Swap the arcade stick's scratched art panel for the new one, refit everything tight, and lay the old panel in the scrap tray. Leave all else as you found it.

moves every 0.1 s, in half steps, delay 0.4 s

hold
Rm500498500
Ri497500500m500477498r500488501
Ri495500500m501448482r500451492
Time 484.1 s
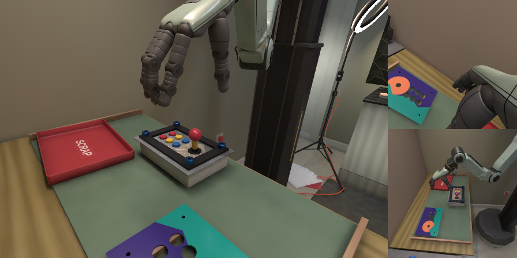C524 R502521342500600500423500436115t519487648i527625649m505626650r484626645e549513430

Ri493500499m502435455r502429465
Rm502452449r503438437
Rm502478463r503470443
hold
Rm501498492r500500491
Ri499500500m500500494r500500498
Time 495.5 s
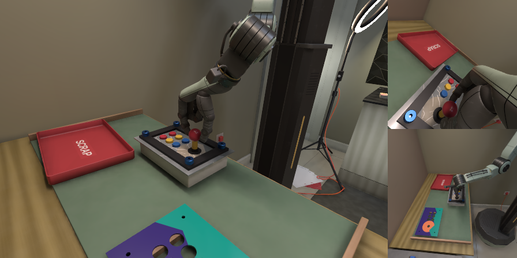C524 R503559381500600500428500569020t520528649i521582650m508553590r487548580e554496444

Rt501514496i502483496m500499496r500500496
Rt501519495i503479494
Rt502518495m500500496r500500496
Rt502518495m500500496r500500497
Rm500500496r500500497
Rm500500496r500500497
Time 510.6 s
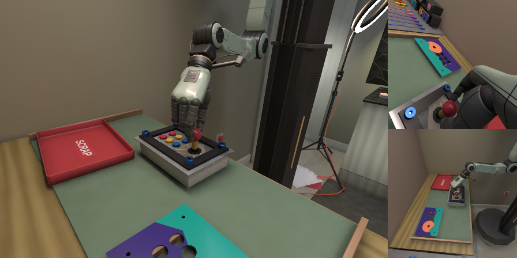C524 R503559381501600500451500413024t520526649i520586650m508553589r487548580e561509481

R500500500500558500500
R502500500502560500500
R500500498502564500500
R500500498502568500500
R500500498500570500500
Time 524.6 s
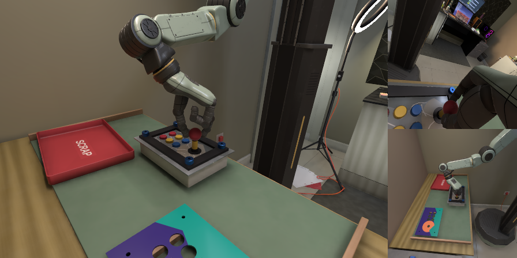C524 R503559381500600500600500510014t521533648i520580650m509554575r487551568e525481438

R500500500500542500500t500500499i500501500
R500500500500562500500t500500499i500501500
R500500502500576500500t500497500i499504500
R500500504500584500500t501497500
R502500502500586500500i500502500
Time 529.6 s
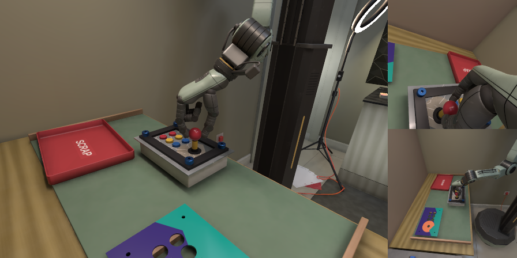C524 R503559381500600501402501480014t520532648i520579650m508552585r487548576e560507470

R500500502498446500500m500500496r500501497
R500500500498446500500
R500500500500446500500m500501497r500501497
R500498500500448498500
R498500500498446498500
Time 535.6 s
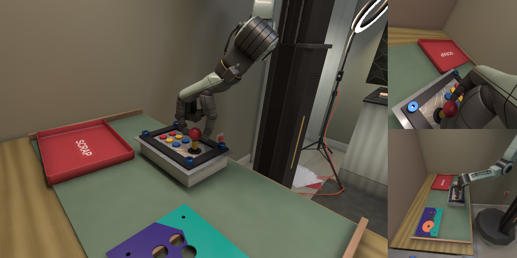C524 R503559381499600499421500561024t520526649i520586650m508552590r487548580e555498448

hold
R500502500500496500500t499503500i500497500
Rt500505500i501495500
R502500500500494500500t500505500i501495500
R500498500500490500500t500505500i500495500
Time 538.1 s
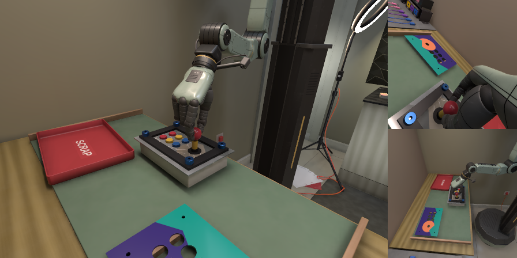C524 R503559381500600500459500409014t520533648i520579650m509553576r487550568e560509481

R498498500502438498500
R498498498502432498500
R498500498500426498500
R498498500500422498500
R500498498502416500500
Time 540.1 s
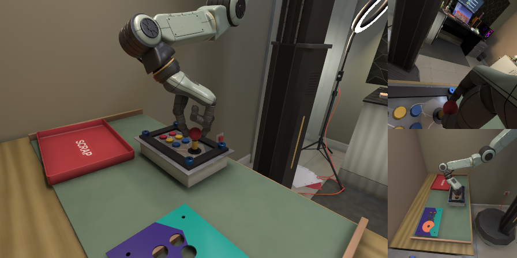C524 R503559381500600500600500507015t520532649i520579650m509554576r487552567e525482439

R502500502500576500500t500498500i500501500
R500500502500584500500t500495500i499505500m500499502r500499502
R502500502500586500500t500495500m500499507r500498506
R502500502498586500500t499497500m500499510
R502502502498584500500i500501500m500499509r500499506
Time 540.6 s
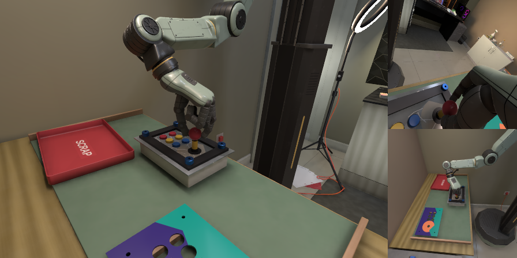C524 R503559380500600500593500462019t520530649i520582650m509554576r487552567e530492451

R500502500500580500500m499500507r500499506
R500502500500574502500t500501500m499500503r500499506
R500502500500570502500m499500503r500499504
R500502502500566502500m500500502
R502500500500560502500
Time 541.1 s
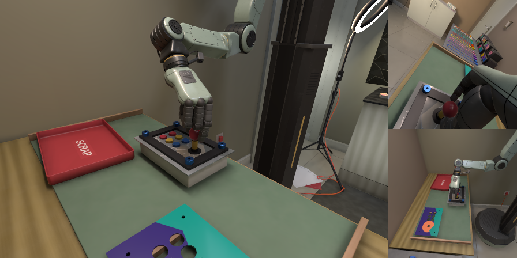C524 R503558381501600500537500407024t520526649i520586650m508552587r487550575e546504469

R502502500500556502500m500501501
R500502500500556502500
R500502500500554502500
R500500500500554500500
R502500500500554500500
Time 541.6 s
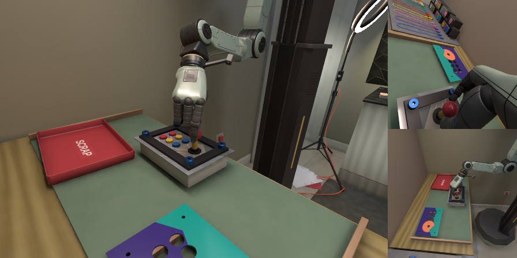C524 R503558381500600500476500403024t520527649i520587650m508552589r487549579e557508479

R500500500500554502500
R500500500500556502500
R500500500500558500500
R500500498500558500500
R500502498502558500500
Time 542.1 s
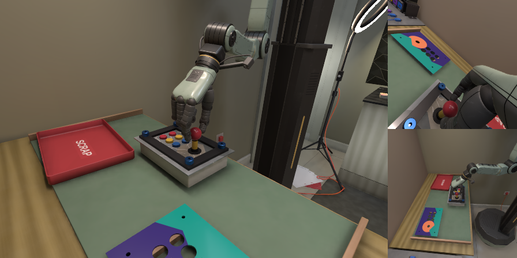C524 R503559381500600500426500432024t520527649i520587650m508552590r487549579e562509481

R502500498502564500500
R502500500500568500500
R500500500500570500500
R500500500502576498500
R500500500502582498500
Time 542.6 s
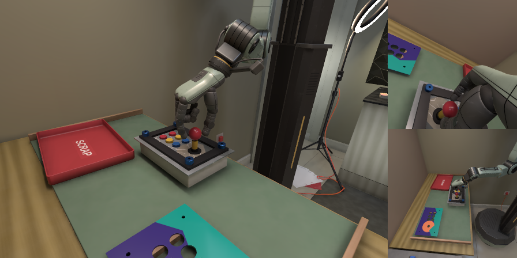C524 R503558381500600499401500485024t520527649i520587650m508552590r487549579e561508472

R500500498502580500500
R500500498502572498500
R500500500502554498500
R500498502502526498500
hold
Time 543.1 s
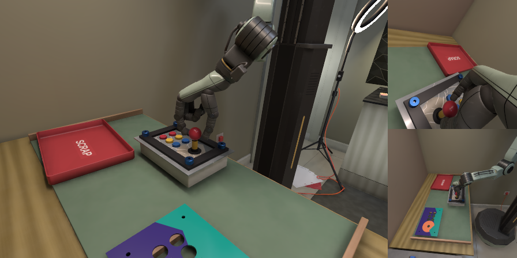C524 R503559381499600499413500550024t520527649i520587650m508552590r487549579e557501452

hold
hold
R500502498500498500500t499503500i500495500
R500502498500496500500t499505500i500494500
R500500500500492500500t500505500i501494500
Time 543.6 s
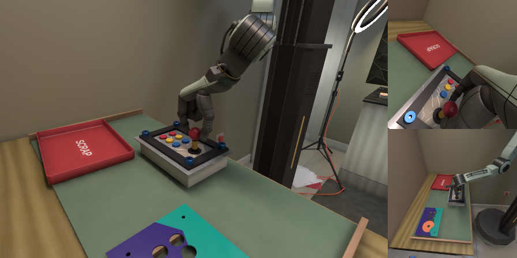C524 R503558381500600500428500570024t520527649i520587650m508552590r487549579e554496444

R500500502500488500500t500505500i501493500
R500500502500480500500t500504500i501493500
R500500500500466500500t500502499i500496499
R502500500500446500500t500507498i500492498m500500497r500500498
R502500500500428500500t501512497i502488496m500499496r500500496
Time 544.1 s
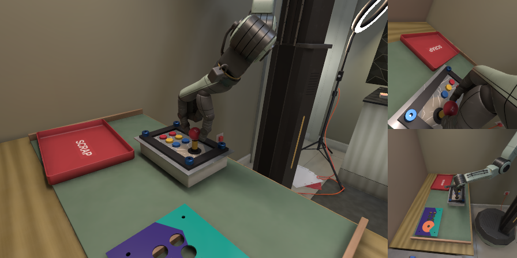C524 R503559381500600500424500565017t520531649i521581651m508552590r487549579e554497446

R500500502498422500500t501513497i502487496m500500496
R500500502498422500500t500513497i502486496m500500496r500500496
R500498500498424500500m500500496r500500497
R500498500498430500500m500500496r500500497
R500498502498434500500m500500496r500501497
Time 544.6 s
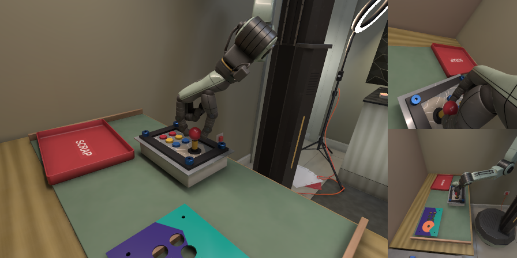C524 R503559381500600500401500516014t520532648i521579650m508552586r487549576e559505462

R500498502498436500500
R500498500498440500500m500500496r500501497
R500498500498444500500
R500500502498444500500m500500497r500501497
R500500502498446500500m500501498
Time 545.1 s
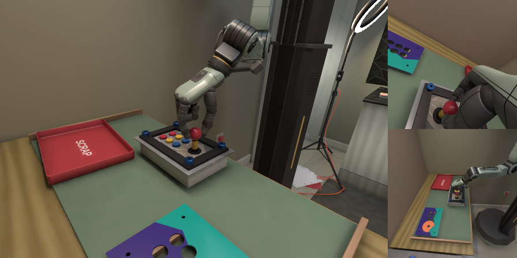C524 R503559381500600501413501451014t520533648i520579650m508553580r487550571e562509478

R498498500500446498500
R498498500500446498500
R498500500498446500500
R500500500498446500500
R500498500500442498500
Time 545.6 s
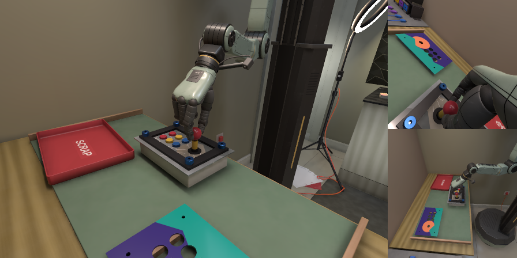C524 R503559381500600501455501410015t520533648i520579650m508553576r487551568e560509481

R498500500502440498500
R498500500500438498500
R498498500500432498500
R498500500500426498500
R498500500500422498500
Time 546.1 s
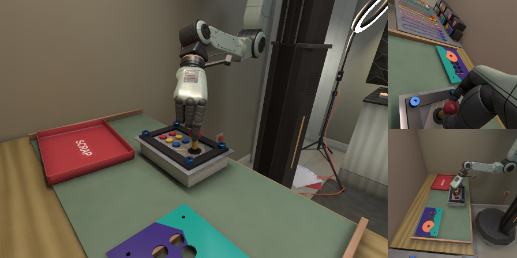C524 R503559381499600500503500400015t520533648i520579650m508554576r487551568e553507476

R498498498502416500500
R500496498502412500500
R500496500502412500500
R498496500502412500500
R500496498502418498500
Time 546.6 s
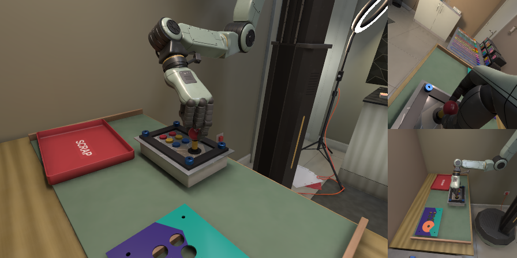C524 R503559381499600499569500427015t520533648i520579650m508554576r487551568e538500462

R500494498502428500500
R500494500502446500500
R500492500502474500500
R500492500
R500492502
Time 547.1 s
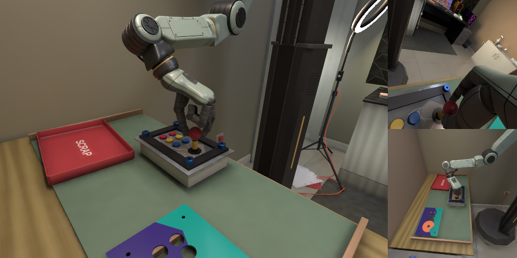C524 R503558381500600499600500498015t520533648i520579650m508554576r487551568e526485442

R500494502
R500498500502500500500
hold
hold
hold
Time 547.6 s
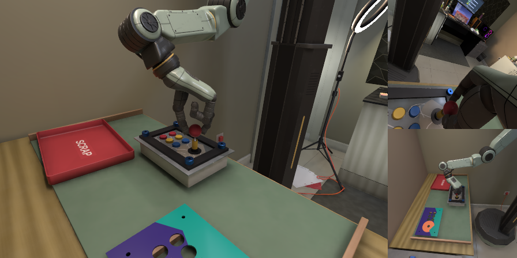C524 R503556381500600499600500510015t519533648i520579650m508554576r487551568e525482439

hold
hold
R500498502
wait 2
R500496500
R502492500
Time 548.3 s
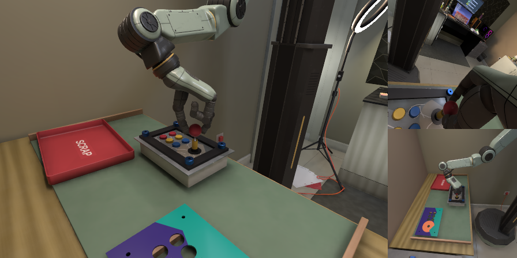C524 R503556381500600500600500510015t519533648i520579650m508554576r487551568e525482439

R506494496500502500500
R512498490500506500500
R533498469500524500500
R554498450500546500500
R564498442500560500500
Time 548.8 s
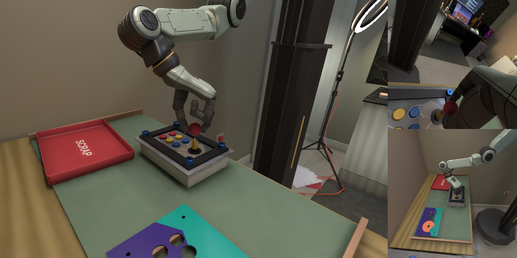C524 R503555381500600500600500509015t519533648i520579650m508554576r487551568e525482439

R566500440498566500500
R564500440498570500500
R560500444498572500500
R556500448498572500500
R552500450496568500500
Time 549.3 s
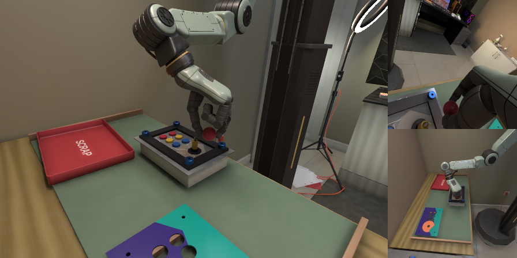C524 R515555369500600501596500472015t519533648i520579650m508554576r487551568e535490443

R550500452496566500500
R546500456498562500500
R543500460498558500500
R541500460498556502500
R539504463498554502500
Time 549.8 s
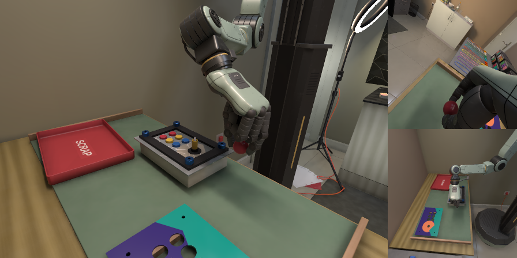C524 R531555354500600501559501419015t519533648i520579650m508554576r487551568e549500453

R537510465498550500500
R537514467498548500500
R533520469498548502500
R527530473498548502500
R523540477498546502500
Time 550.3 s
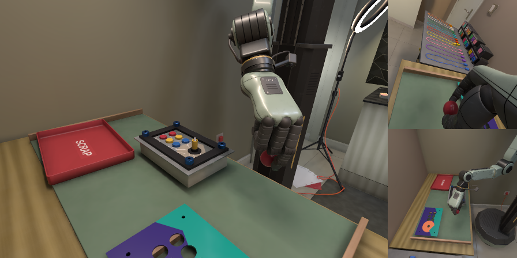C524 R544556342501600501504501400015t519533648i520579650m508554576r487551568e559502455

R521546479498546502500
R515552485500546502500
R510556490500544502500
R506556494498542502500
R502554498498536500500
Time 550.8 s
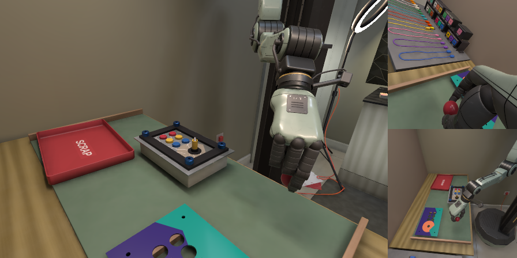C524 R552565335501600500459500409015t519533648i520579650m508554576r487551568e566500450

R502544500500526500500
R500530500500518500500
R500516500500510500500
hold
hold
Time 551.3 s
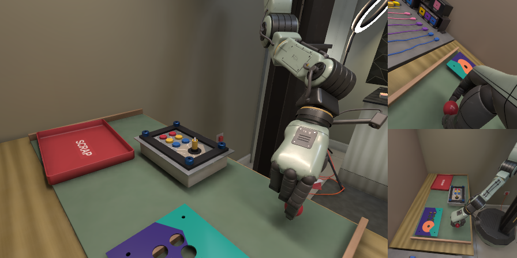C524 R553579334500600500431500428015t519533648i520579650m508554576r487551568e570495440

R500500500t502512497i502488497r500501499
Rt501505499i501495499
Rt500499500i500501500r500499500
Rr500499501
Rt500499500
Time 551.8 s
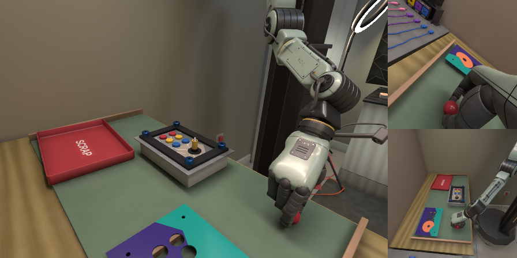C524 R553582334500600500427500432015t519533648i520579650m508554576r487551568e570493437

Rt500499500i500501500
Rt500498500i500502500
Rt500494500i499506500m500500502r500500502
Rt500495500m500499507r500498506
Rm500498509r500499506
Ri500501500m500499509r500499507
R500498500m500500503r500499506
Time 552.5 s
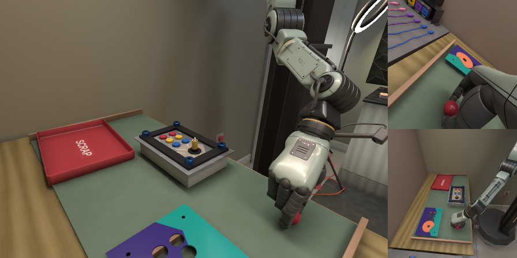C524 R553582334500600500427500432023t519528649i520585650m508553577r487550569e570493437

R500496500m500500503r500499505
R500482500m500500503
R500464502
R496442504m500501502
R492424508
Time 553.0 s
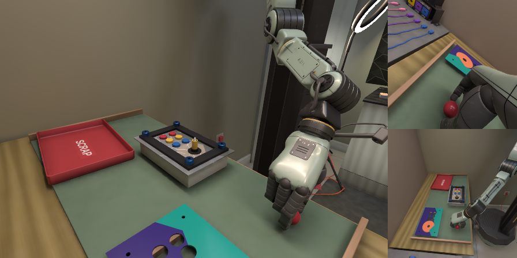C524 R553582334500600500427501432025t519525648i520587650m508552586r487548578e570493438

R483416517
R469420531
R452434546
R434458560
R421482573
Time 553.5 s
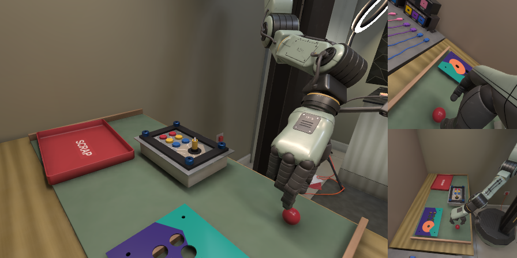C524 R551563336500600500427500432026t519525649i520587650m508552589r487548579e569498445

R415494581
R413500583
R413502581
R413502581
R415502581
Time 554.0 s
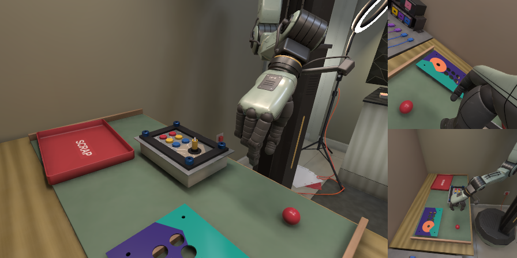C524 R531554355501600500427500432026t519525649i520587650m508552589r487548579e564505462

R423502575
R436504560
R456508542
R479510521
R494508506
